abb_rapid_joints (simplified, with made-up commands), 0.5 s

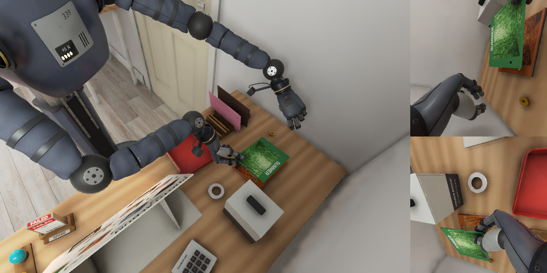R joints 47 6 -77 75 8 -65 -127, 630 51 84, 94 30 -19, -12 -24 -96, 0, tips 15 42 124, 23 53 126, 6 53 125, -10 40 61, -20 38 55. L joints 58 29 -59 45 88 -31 -72, 766 272 104, 48 17 -86, -53 84 -13, 15, tips 15 -32 124, 24 -62 125, 6 -62 125, -10 -40 66, -21 -40 59. Torso joints 761. Base. Camera 640 -339 743, -20 53 -82, 92 40 3
T_ROB_R: MoveAbsJ [47.2,6.4,-77.2,75.2,7.7,-65.0,-127.2], v10, fine, tool0;
T_ROB_R: g_MoveTo 0.0;
T_ROB_R: Set_thumb [15.0,41.8,123.8];
T_ROB_R: Set_index [23.0,52.8,125.6];
T_ROB_R: Set_middle [6.2,52.9,125.0];
T_ROB_R: Set_ring [-9.7,40.3,61.5];
T_ROB_R: Set_little [-20.3,38.3,54.6];
T_ROB_L: MoveAbsJ [57.9,29.3,-59.4,44.8,87.8,-31.1,-72.4], v10, fine, tool0;
T_ROB_L: g_MoveTo 15.1;
T_ROB_L: Set_thumb [14.5,-31.6,124.5];
T_ROB_L: Set_index [23.8,-61.7,125.4];
T_ROB_L: Set_middle [6.2,-61.8,125.0];
T_ROB_L: Set_ring [-9.6,-40.3,66.0];
T_ROB_L: Set_little [-20.9,-39.5,59.4];
Set_torso [760.8];
Set_base [0.0,0.0,0.0];

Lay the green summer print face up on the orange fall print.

T_ROB_R: MoveAbsJ [47.0,6.2,-77.3,74.3,7.8,-64.4,-127.2], v20, fine, tool0;
T_ROB_R: Set_thumb [18.9,67.8,110.8];
T_ROB_R: Set_index [20.1,38.8,119.6];
T_ROB_R: Set_middle [5.3,40.4,118.4];
T_ROB_R: Set_ring [-9.8,40.6,61.4];
T_ROB_R: Set_little [-19.7,38.2,54.4];
T_ROB_L: MoveAbsJ [57.5,28.9,-58.8,43.7,88.4,-30.6,-74.2], v10, fine, tool0;
T_ROB_L: g_MoveTo 15.3;
T_ROB_L: Set_thumb [14.5,-31.5,124.5];
T_ROB_L: Set_ring [-9.7,-40.4,66.2];
T_ROB_L: Set_little [-20.6,-39.6,59.4];
